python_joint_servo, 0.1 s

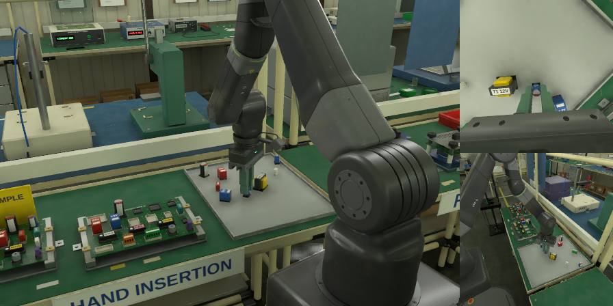R joints 2 52 94 0 34 148, 527 -80 30, 0 0 -100, -49 87 1, 15. Torso joints 497. Camera -296 487 588, 77 -48 -42, -53 -85 -1
arm.servo_j([0.034, 0.910, 1.636, 0.007, 0.597, 2.592])
arm.gripper.move(0.015)
torso.move(0.497)

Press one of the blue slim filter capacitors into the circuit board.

arm.gripper.move(0.000)
